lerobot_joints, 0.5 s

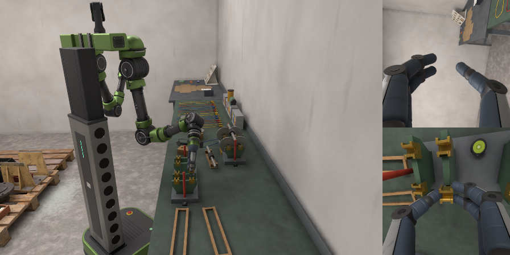R joints 76 1 118 -48 -89 -136, 62 -641 982, -26 -9 -96, 68 69 -25, 14, tips 0 -15 145, 12 17 146, -12 16 146. L joints 25 15 132 0 -98 0, 604 462 1261, 91 42 -2, -2 -1 -100, 31, tips 0 24 145, 12 -24 146, -12 -23 146. Torso joints 679. Base. Camera -742 -1408 1600, 68 64 -35, 68 -73 -2
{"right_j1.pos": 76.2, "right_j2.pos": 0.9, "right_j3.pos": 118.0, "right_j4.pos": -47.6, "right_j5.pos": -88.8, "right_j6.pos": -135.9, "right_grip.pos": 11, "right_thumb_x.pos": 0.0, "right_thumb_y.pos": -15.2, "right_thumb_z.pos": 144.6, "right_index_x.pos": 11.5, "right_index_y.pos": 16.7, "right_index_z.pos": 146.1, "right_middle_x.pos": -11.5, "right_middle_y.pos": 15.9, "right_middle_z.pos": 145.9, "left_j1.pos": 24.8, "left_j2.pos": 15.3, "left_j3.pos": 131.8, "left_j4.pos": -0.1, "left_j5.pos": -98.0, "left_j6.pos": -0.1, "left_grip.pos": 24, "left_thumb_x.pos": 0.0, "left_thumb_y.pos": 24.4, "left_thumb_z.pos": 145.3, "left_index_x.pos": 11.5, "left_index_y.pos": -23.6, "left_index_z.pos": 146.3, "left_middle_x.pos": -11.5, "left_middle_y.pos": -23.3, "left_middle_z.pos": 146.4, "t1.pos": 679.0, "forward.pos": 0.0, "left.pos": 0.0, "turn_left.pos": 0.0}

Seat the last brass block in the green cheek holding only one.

{"right_j1.pos": 75.5, "right_j2.pos": 0.4, "right_j3.pos": 117.1, "right_j4.pos": -48.9, "right_j5.pos": -87.0, "right_j6.pos": -135.9, "right_grip.pos": 0, "right_thumb_x.pos": 0.0, "right_thumb_y.pos": 0.1, "right_thumb_z.pos": 138.4, "right_index_x.pos": 11.5, "right_index_y.pos": 2.6, "right_index_z.pos": 140.7, "right_middle_x.pos": -11.5, "right_middle_y.pos": 1.9, "right_middle_z.pos": 140.7, "left_j1.pos": 24.8, "left_j2.pos": 15.2, "left_j3.pos": 131.8, "left_j4.pos": -0.1, "left_j5.pos": -98.0, "left_j6.pos": 0.0, "left_grip.pos": 25, "left_thumb_x.pos": 0.0, "left_thumb_y.pos": 23.9, "left_thumb_z.pos": 145.2, "left_index_x.pos": 11.5, "left_index_y.pos": -23.7, "left_index_z.pos": 146.3, "left_middle_x.pos": -11.5, "left_middle_y.pos": -22.6, "left_middle_z.pos": 146.3, "t1.pos": 679.0, "forward.pos": 0.0, "left.pos": 0.0, "turn_left.pos": 0.0}
